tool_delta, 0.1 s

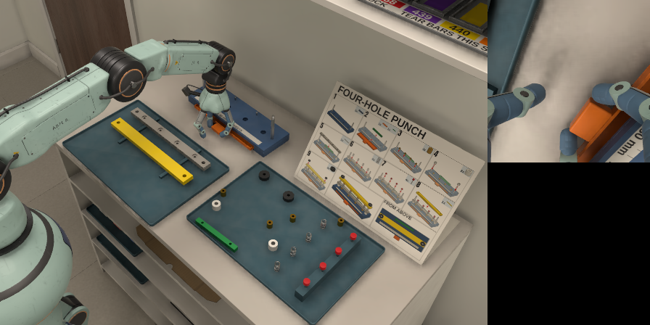R -101 1103 1182, -11 99 -11, 74 16 66, 50, tips 0 -33 146, 28 17 147, -29 17 146. Base. Camera 1125, 0 73 69, 100 0 0

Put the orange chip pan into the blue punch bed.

R492481503508500499501t500500500i500500500m500500501
